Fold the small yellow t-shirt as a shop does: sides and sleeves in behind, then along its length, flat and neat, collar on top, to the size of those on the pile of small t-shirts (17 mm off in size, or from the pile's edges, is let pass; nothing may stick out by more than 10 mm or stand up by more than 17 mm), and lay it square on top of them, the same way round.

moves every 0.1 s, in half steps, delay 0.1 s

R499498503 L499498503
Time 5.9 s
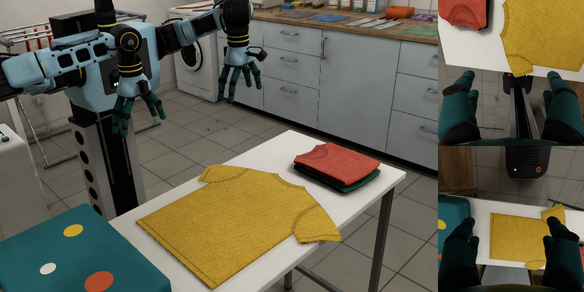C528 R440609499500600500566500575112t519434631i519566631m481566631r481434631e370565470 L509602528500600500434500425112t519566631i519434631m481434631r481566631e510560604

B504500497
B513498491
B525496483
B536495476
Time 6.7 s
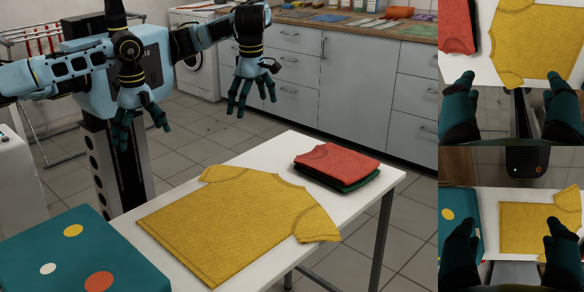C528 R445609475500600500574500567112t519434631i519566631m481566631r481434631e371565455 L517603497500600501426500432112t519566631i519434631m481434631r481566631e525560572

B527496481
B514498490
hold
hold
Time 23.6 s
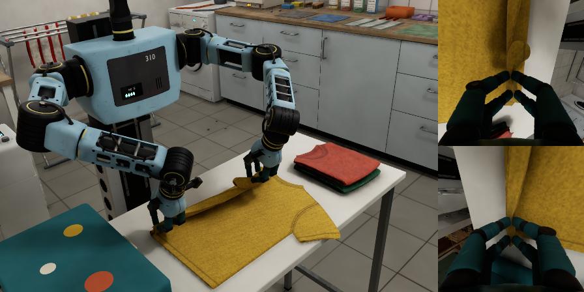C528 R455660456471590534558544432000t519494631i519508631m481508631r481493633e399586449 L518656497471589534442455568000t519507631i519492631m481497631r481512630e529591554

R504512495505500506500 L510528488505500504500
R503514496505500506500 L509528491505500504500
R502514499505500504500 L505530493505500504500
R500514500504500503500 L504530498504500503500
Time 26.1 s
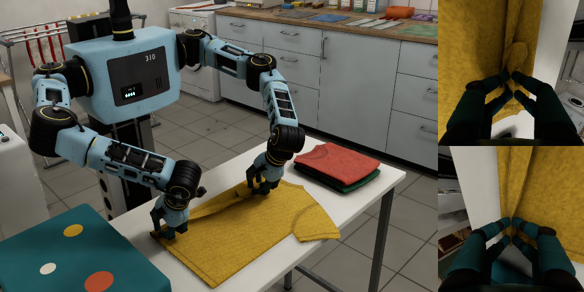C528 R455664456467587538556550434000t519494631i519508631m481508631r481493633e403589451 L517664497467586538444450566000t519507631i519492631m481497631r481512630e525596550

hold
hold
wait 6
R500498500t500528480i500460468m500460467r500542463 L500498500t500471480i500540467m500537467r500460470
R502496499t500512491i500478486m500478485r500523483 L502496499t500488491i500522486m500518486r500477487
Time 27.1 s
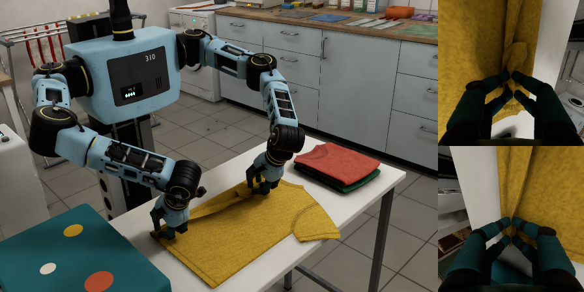C528 R455664456467587538556550434000t519494631i519508631m481508631r481493633e403589451 L517664498467586538444450566000t519507631i519492631m481497631r481512630e525596550

R503496496t500491499i500505499m500505498r500495497 L503494496t500509498i500495498m500491498r500502498
R503496496t500483501i500515501m500515500r500484499 L503494496t500516500i500485501m500480501r500512501
R504494495t500482501i500518501m500518501r500482499 L504494495t500518501i500481501m500478501r500515501
R504494495 L504494495t500513502i500485502
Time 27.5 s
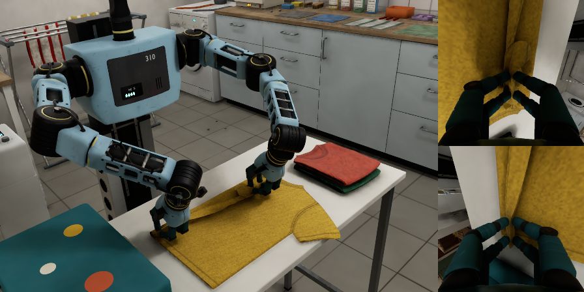C528 R456664455467587538556550434015t519483631i519515630m481515630r481485631e404589451 L518664497467586538444450566015t519517630i519486630m481487630r481516630e525596549

R504494495t500496500i500507500m500507500r500494500 L504494495t500504501i500493501m500493501r500506501
R504494495i500501500m500501500 Lt500499500i500499500m500499500r500501500
R504494495 L503496496
R504494495t500501500 L503494496499500498500r500499500
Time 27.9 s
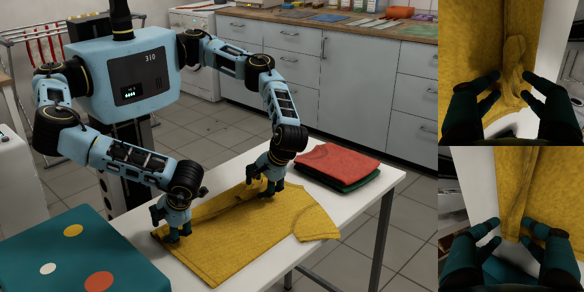C528 R457663454467587538556550434033t519476631i519525631m481525631r481475631e405589451 L519663496467586538444450566033t519524631i519475631m481475631r481525631e524596548

R504494495498500496500 L506492495496500497500m500501500
R507492492495500494500 L508492494495500494500
R510488488491500491500 L509490491491500491500
R512484487488500490500 L510486488488500490500
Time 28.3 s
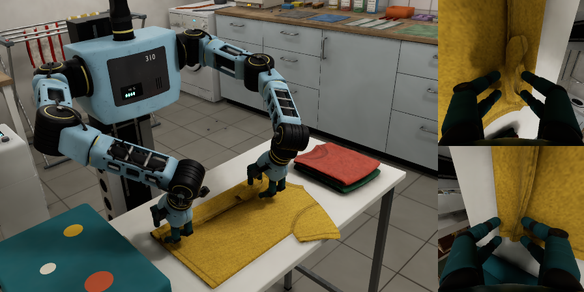C528 R458662453469588537557548433032t519476631i519524631m481524631r481476631e405588451 L520662494469588537443452567032t519524631i519476631m481476631r481524631e524595548

R514480484486500489500e495480498 L513480486486500489500
R518476482485500488500e495476498 L514474484485500488500
R519470479484500486500e494472496 L514470484484500486500
R520466478484500486500 L514466484484500486500
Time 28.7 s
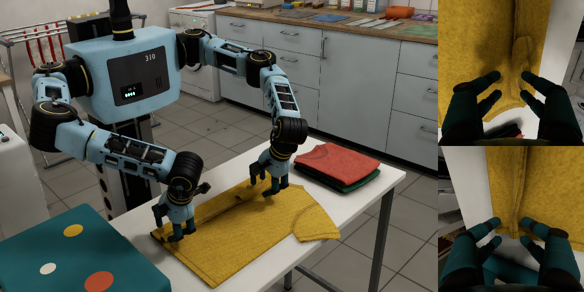C528 R461659449474592530560539430032t519476631i519524631m481524631r481476631e403585451 L522659492474592530440461570032t519524631i519476631m481476631r481524631e526591550

R520460477484500486500 L515462486484500486500
R520458477484500486500 L513458486482500487500
R518456478484500486500 L512456487484500486500
R517458480485500488500 L510456488485500488500
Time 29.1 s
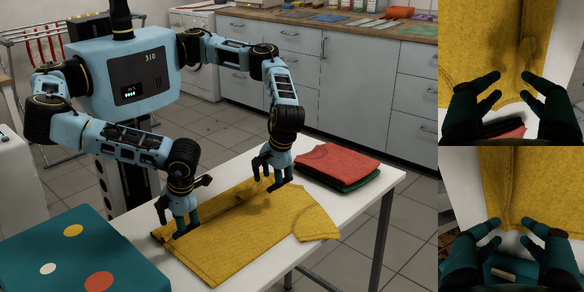C528 R464653445482596521563528427032t519476631i519524631m481524631r481476631e401580450 L525653489482596521438472573032t519524631i519476631m481476631r481524631e529587553

R516460483487500488500 L508460489488500490500
R513464486489500492500 L507466492489500492500
L504476495
R503486496
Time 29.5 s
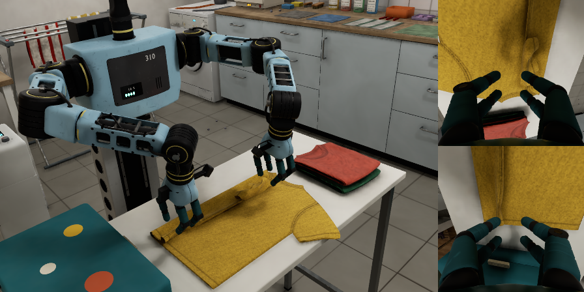C528 R467647442488598514564519425032t519476631i519524631m481524631r481476631e400577450 L527647486488598514436481575032t519524631i519476631m481476631r481524631e530584555

hold
hold
hold
R490500512 L487500514
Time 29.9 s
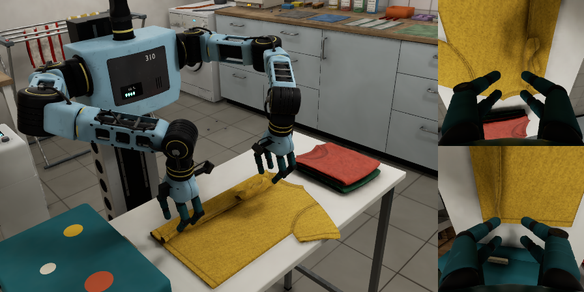C528 R468646442488598513564518425032t519476631i519524631m481524631r481476631e400577450 L527646486488598513436482575032t519524631i519476631m481476631r481524631e530583555

R482502522 L473502527
R474504533 L461504538
R469506540 L456506545
R466510544e470496495 L450510548e517496529
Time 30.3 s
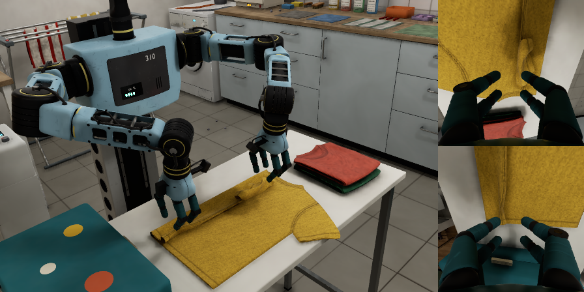C528 R464647446488598513564517425032t519476631i519524631m481524631r481476631e396577449 L522647491489599513436483575032t519524631i519476631m481476631r481524631e533583560

R465514547503500501500e473496496 L448514549503500501500
R465516545 L448516549504500503500
R466520544 L451520550
R469522540 L454524546
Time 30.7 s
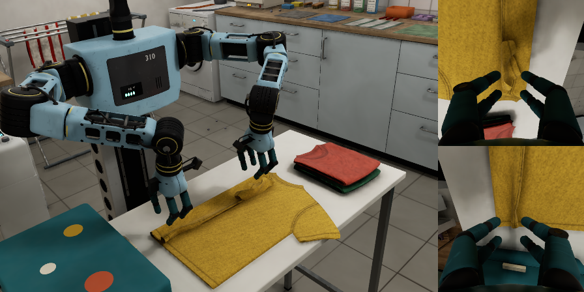C528 R459649453488598514564518425032t519476631i519524631m481524631r481476631e391576448 L514649498489598514436482575032t519524631i519476631m481476631r481524631e535583565

R472526537503500501500 L456528542
R476528532504500503500 L462530535502500504500
R481532528 L468532530
R484532522 L475534526
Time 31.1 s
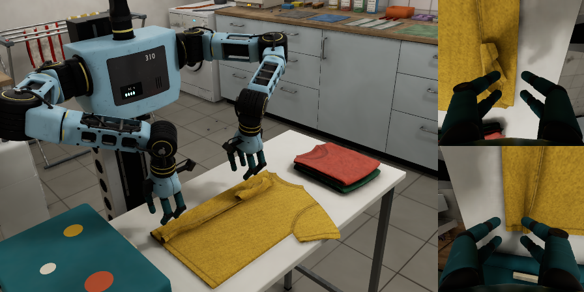C528 R455654458487598515564520426032t519476631i519524631m481524631r481476631e388578448 L508654504487598515436481575032t519524631i519476631m481476631r481524631e537585568

R488534517 L480536522
R490532512 L486534516
R493532508501500502500 L489534510503500501500
R496528505 L494530505
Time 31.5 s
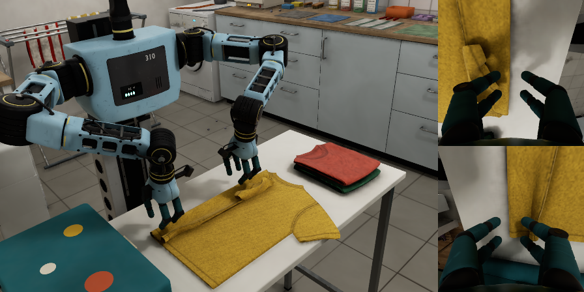C528 R453659460487598515564520426032t519476631i519524631m481524631r481476631e388581448 L505660507487598515436480574032t519524631i519476631m481476631r481524631e537588569

R497526504 L497526504
R500516500 L502518499
R504508498 L505508493
R504502495 L512502487
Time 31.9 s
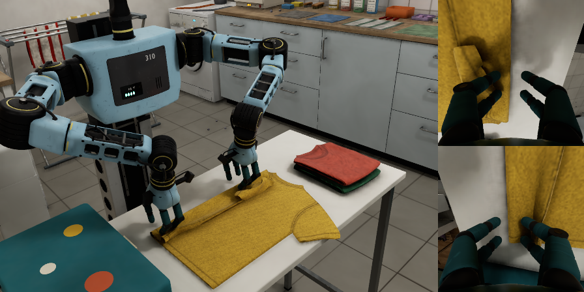C528 R453663460486598516563521426032t519476631i519524631m481524631r481476631e389582448 L505664507487598516436479574032t519524631i519476631m481476631r481524631e536589568

R506500495 L514500484
R505500493 L517500480
R507500492 L519498479
R509500491 L520498477
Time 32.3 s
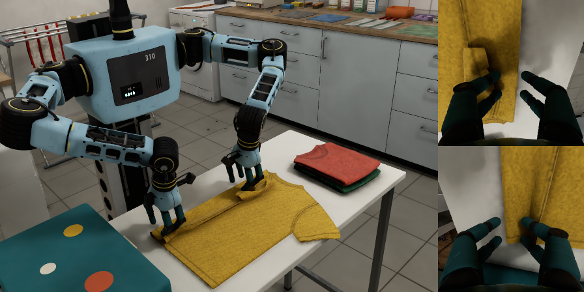C528 R454663459486598516563521426032t519476631i519524631m481524631r481476631e390583448 L508664504486598516436479574032t519524631i519476631m481476631r481524631e535590566

R509500491 L521498476
R508500489 L522500473
R510500488e513494503 L524500472
R510500488 L523500470
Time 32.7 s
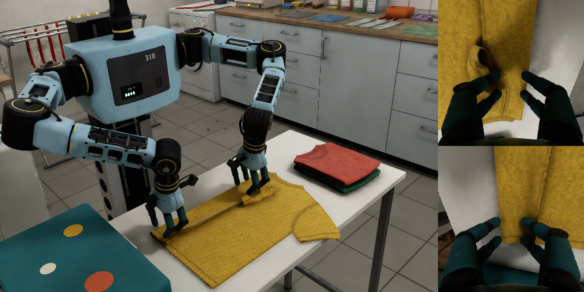C528 R456663457486598516563521426032t519476631i519524631m481524631r481476631e392583448 L511664499486598516436479574032t519524631i519476631m481476631r481524631e534590563

R510500488 L526500471
R510500488 L526500471
R510500488 L526498471
R512500487 L525498469
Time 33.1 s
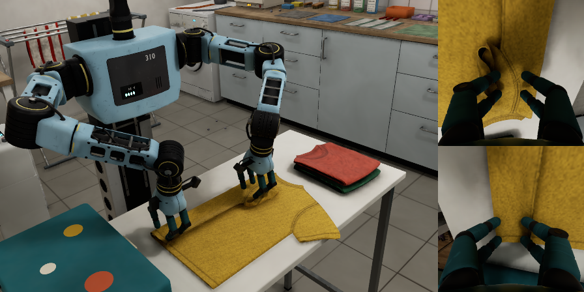C528 R458664455486598516563521426032t519476631i519524631m481524631r481476631e394582448 L516664494486598516437479574032t519524631i519476631m481476631r481524631e532591559

R510500488 L526498471
R511500490 L524500472
R509500491 L523500475
R509498491 L521500476
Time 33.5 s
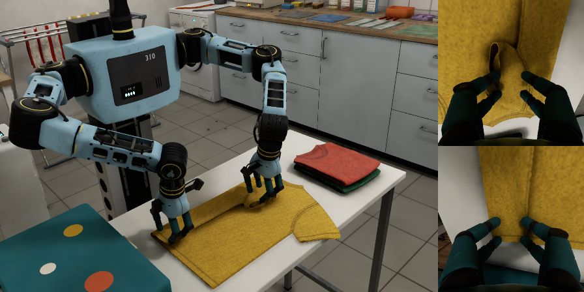C528 R460664453486598516563521426032t519476631i519524631m481524631r481476631e395583449 L520664489486598516437479574032t519524631i519476631m481476631r481524631e529591555

R509498491 L520498477
R507500492 L519498479
R507500492 L517498480
R505500493 L516500483
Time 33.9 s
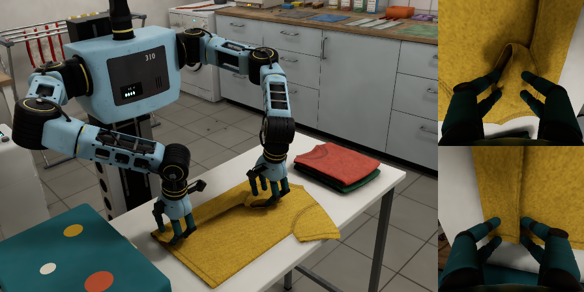C528 R461664451486598516563521426032t519476631i519524631m481524631r481476631e397584449 L523664485486598516436479574032t519524631i519476631m481476631r481524631e527592551

R504500495 L512500485
R504500498
hold
R500498500
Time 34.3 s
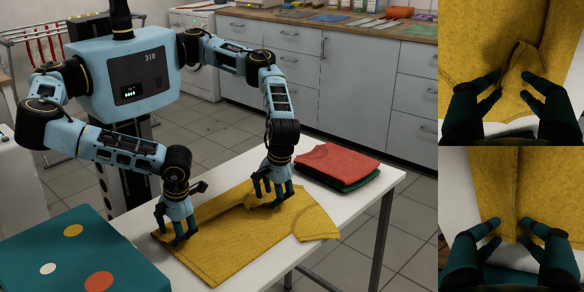C528 R462664450486598516563521426032t519476631i519524631m481524631r481476631e398584449 L525664483487598516436479574032t519524631i519476631m481476631r481524631e525592549

hold
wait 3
R500500500495500494500 L500500500493500495500
R502502499488500490500 L500500496488500490500
R503502496484500486500 L501500493484500486500
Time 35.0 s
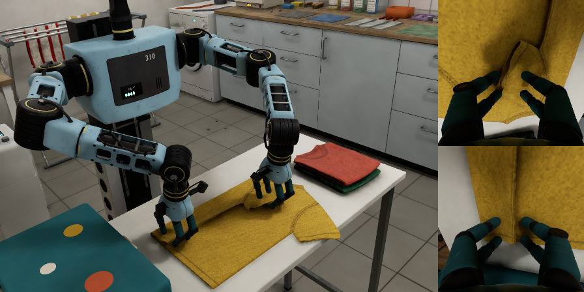C528 R462664450488598513564518425032t519476631i519524631m481524631r481476631e397584449 L525664482489598513436483575032t519524631i519476631m481476631r481524631e526592550

R503502496481500485500 L498500492481500485500
R504502495480500483500 L501502493481500485500
R504502495481500485500 L500502491481500485500
R508502494487500488500 L503502489
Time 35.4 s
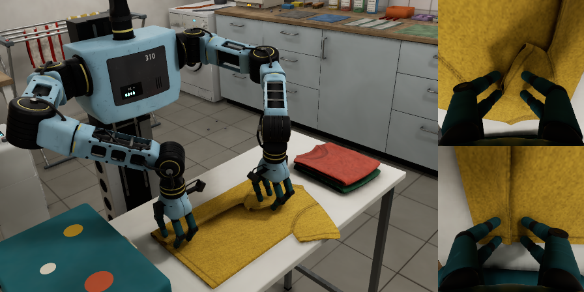C528 R463665448497600503565504424032t519476631i519524631m481524631r481476631e393582448 L526665481498600504435496576032t519524631i519476631m481476631r481524631e528591553

R511502490 L508500485
R512500487 L512500483
R513500486 L513500482497500499500
R512500485 L513500482
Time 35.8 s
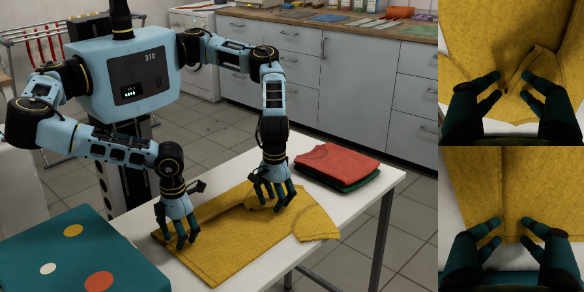C528 R465665446500600500565500424032t519476631i519524631m481524631r481476631e394583448 L528665478500600501435499576032t519524631i519476631m481476631r481524631e527591552

R513498486 L516498483
R513498486 L516498483
R513498486e518500504 L515498481
R512500485e520500503 L515500481
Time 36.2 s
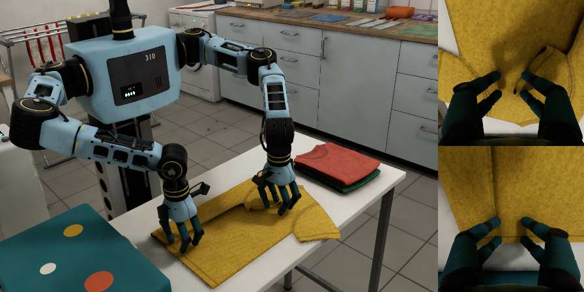C528 R467665444500600500565500424032t519476631i519524631m481524631r481476631e396583449 L530665474500600500435500576032t519524631i519476631m481476631r481524631e525592549

R512500485 L513498482
R512496487 L513496486500500500500
R511490486 L512492492
R511482486 L512484496
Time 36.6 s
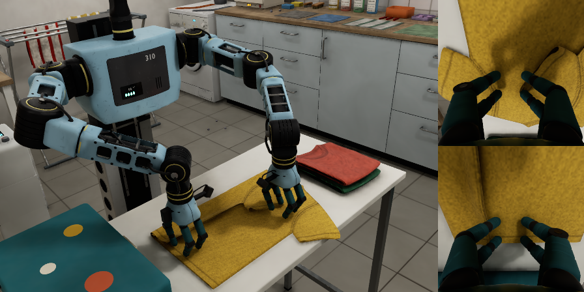C528 R470665441500600500565500424032t519476631i519524631m481524631r481476631e398583449 L533665471500600500435499576032t519524631i519476631m481476631r481524631e522592546

R514474484 L512476501
R513462482 L514462502
R514450479 L516450505
R512438480 L516438505
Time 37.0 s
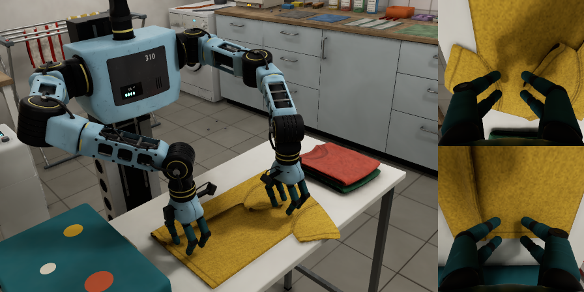C528 R472660438500600500565500424032t519476631i519524631m481524631r481476631e399582449 L535660471500600500435500576032t519524631i519476631m481476631r481524631e523590546

R511430481 L515432508
R508430485 L515430508
R506436486e509474504 L513436509
R504456494 L507454505
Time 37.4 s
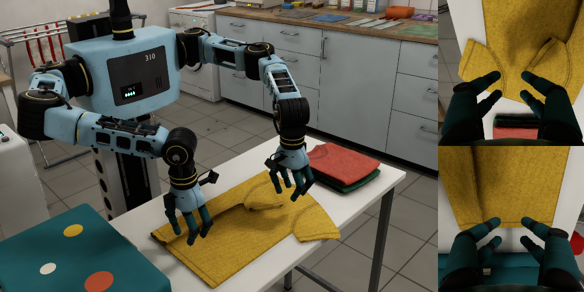C528 R474649435500600500565500424032t519476631i519524631m481524631r481476631e400578450 L538649472500600500435500576032t519524631i519476631m481476631r481524631e524585547

R501476497
R500490500
hold
hold
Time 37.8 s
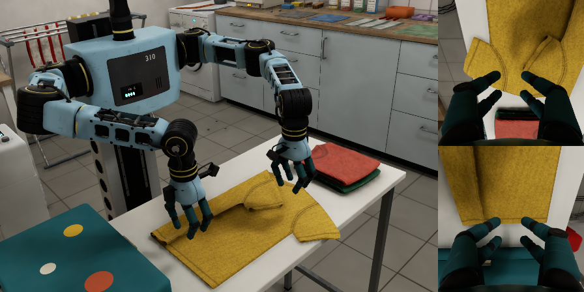C528 R474646434500600500565500424032t519476631i519524631m481524631r481476631e400576450 L538646472500600500435500576032t519524631i519476631m481476631r481524631e525584548

hold
B503500500
B512500500
L501500502 B524500500
B534500500
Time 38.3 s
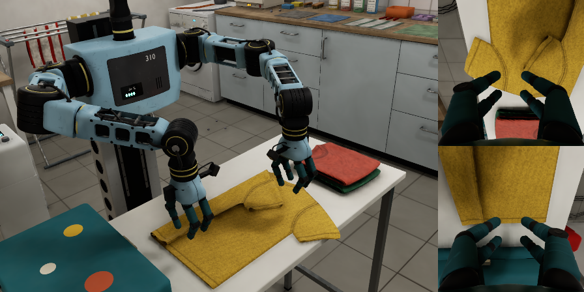C528 R475645432500600500565500424032t519476631i519524631m481524631r481476631e404576446 L540645470500600500435500576032t519524631i519476631m481476631r481524631e527584544

B540500500
B540500500
B535500500
B525500500
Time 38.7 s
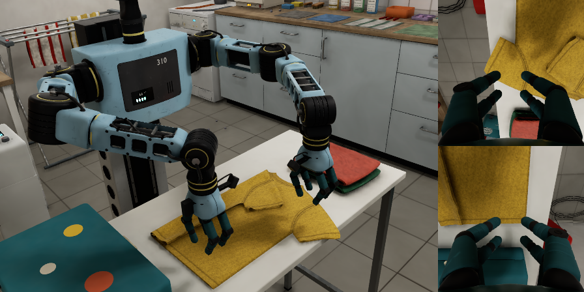C528 R487647419500600500565501424032t519476631i519524631m481524631r481476631e414576434 L551647457500600501435499576032t519524631i519476631m481476631r481524631e538584532

B513500500
hold
hold
hold
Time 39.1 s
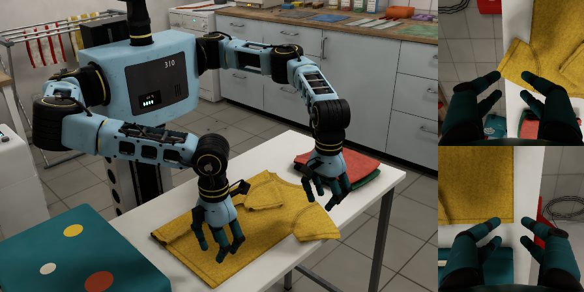C528 R490646416500600500565500424032t519476631i519524631m481524631r481476631e415576431 L554646454500600500435500576032t519524631i519476631m481476631r481524631e541584529

hold
hold
hold
hold
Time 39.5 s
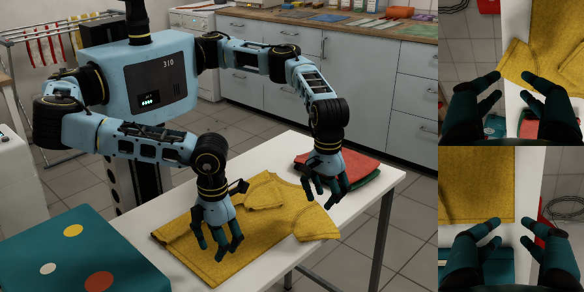C528 R490646415500600500565500424032t519476631i519524631m481524631r481476631e416576432 L554646453500600500435500576032t519524631i519476631m481476631r481524631e540584529

hold
hold
hold
R498508505 L496508506
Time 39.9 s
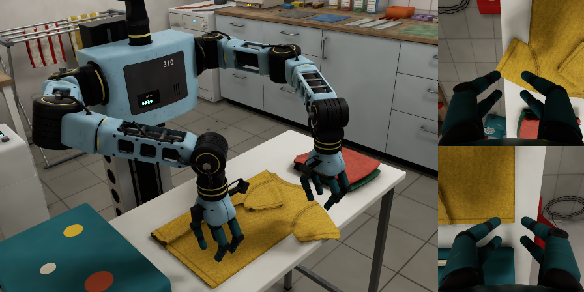C528 R490646416500600500565500424032t519476631i519524631m481524631r481476631e416576432 L554646454500600500435500576032t519524631i519476631m481476631r481524631e540584529

R494518510 L494518510
R491530513 L491530513
R491540513 L491540513
R491548513 L490548512
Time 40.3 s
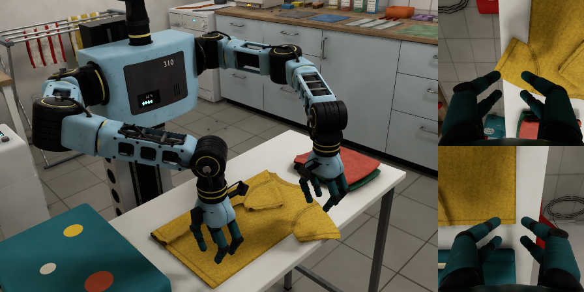C528 R489649417500600500565500424032t519476631i519524631m481524631r481476631e415578431 L553649455500600500435500576032t519524631i519476631m481476631r481524631e541586530

R492554511 L490554512
R494558510 L492558511
R493558508 L494556510
R494552505 L495552507
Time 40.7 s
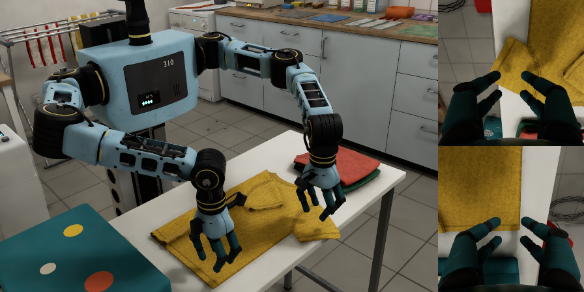C528 R488658418500600500565500424032t519476631i519524631m481524631r481476631e415582431 L552658456500600500435500576032t519524631i519476631m481476631r481524631e541590531

R496546505 L496544506
R499532503 L497534504
R499520503e513506503 L499520503
R499510503 L499512503
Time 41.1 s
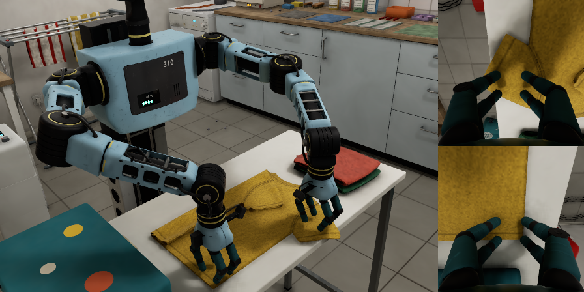C528 R487666419500600500565501424032t519476631i519524631m481524631r481476631e416585431 L552666457500600500435500576032t519524631i519476631m481476631r481524631e541593531

R499506503 L499508503
R498508501 L497508504
R499508503 L498506501
hold
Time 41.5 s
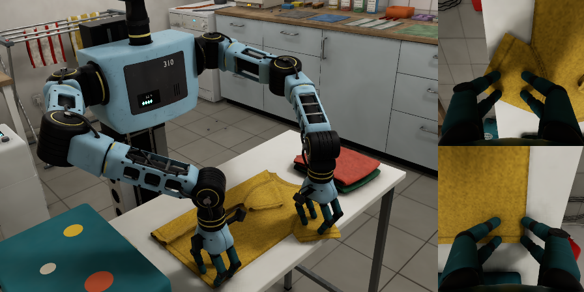C528 R487667419500600500565500424032t519476631i519524631m481524631r481476631e417585431 L552667457500600500435500576032t519524631i519476631m481476631r481524631e540594531

L499502503
hold
L499502503
hold
Rr500500501 Li500501500
R497502504t500504500i500495500m500495500r500504500 L497502504t500495500i500505500m500505500r500495500
R495502507 L493502508
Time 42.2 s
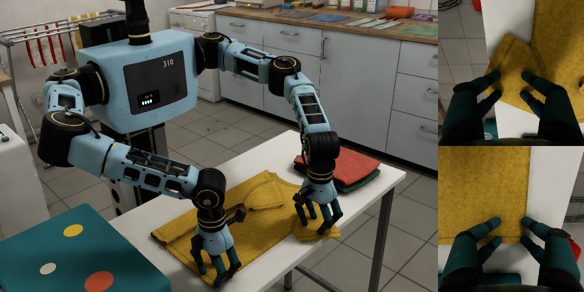C528 R487667419500600500565500424031t518477631i519524631m481524631r481476631e417585431 L552667457500600500435500576031t519523631i519476631m481476631r481524631e540594530

R491502509t500504500i500495500r500505500 L492502511
R491502509t500504500i500495500m500495500r500504500 L491502513t500495500i500505500m500505500r500496500
R491502509t500504500i500495500m500495500r500504500 L492502511t500496500m500505500r500496500
R491502509t500504500i500495500m500495500r500504500 L492502511t500496500i500504500r500496500
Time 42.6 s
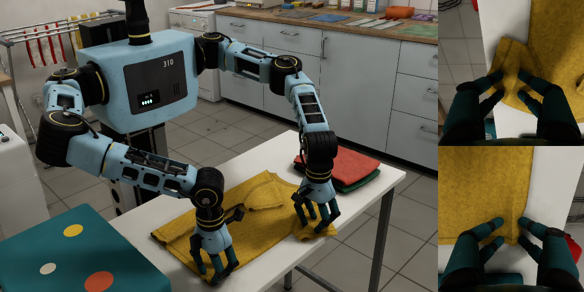C528 R486667420500600500565500424019t518482630i519518631m481518631r481482631e415585431 L551667458500600500435500576019t519517631i519481631m481482631r481518631e542593532

R492502511t500504501i500495500m500495500r500504501 L492502511t500496500i500504500m500505500r500496500
R491502509t500503501i500495500m500495500r500503501 L492502511t500496500i500504500m500505500r500496500
R493502508t500503501i500495500m500495500r500503501 L494502510t500496500i500504500
Rt500504500i500495500m500495500r500504500 Lt500496500i500504500m500504500r500497500
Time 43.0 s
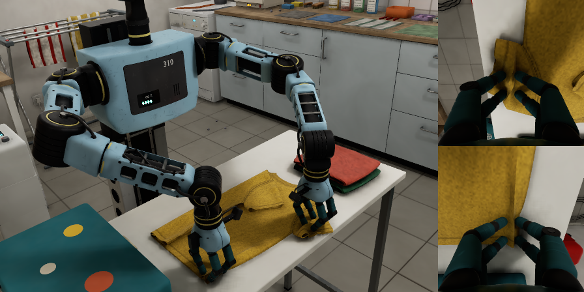C528 R485667421500600500565500424008t519488631i519513631m481513631r481487631e414584431 L550667459500600500435500576010t519512631i519486631m481487631r481513630e543593533

Rt500504500i500495500m500495500r500504500 Lt500496500i500504500m500504500r500497500
Rt500504500i500495500m500495500r500504500 Lt500496500i500504500m500504500
Rt500504501i500494500m500495500 Lt500496500i500504500m500504500r500497500
Rt500505500i500493499m500494500r500505500 Lt500496500i500504500m500504500r500502501
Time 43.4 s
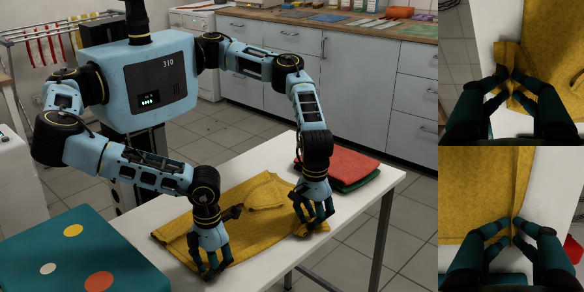C528 R485667422500600500565500424002t519491631i519510632m481509632r481490631e414584431 L549667459500600500435500576002t519508631i519489631m481491631r481510630e543593534

Rt500501499i500495499m500493499 Lt500495500i500505500m500504500
Ri500497499m500492499r500506500 Lt500495500i500500499m500505500
Rt500503499i500495498m500496498r500503499 Lt500494497i500510496m500508497r500492497
Rt500516493i500477488m500478488r500521489 Lt500481489i500529483m500526484r500472485
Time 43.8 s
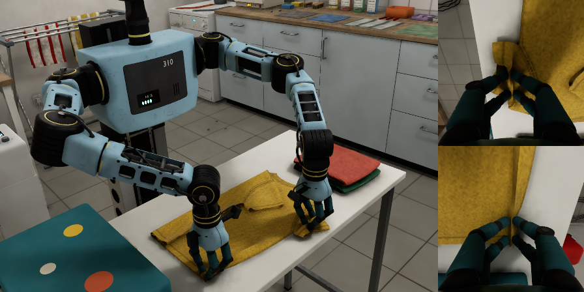C528 R485667422500600500565500424002t519491631i519509633m481508633r481490633e414584431 L549667460500600500435500576001t519506632i519489632m481494631r481512631e543593534

Rt500527485i500462473m500462472r500537474 Lt500472479i500543467m500538467r500459469
Rt500533476i500453457m500454457r500545459 Lt500468476i500546461m500542461r500456463
hold
Ri500454458
Rr500544460
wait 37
R498498501499500498500 L499492503499500498500
R499492503496500497500 L498480505496500497500
R497486504495500496500 L495472507495500496500
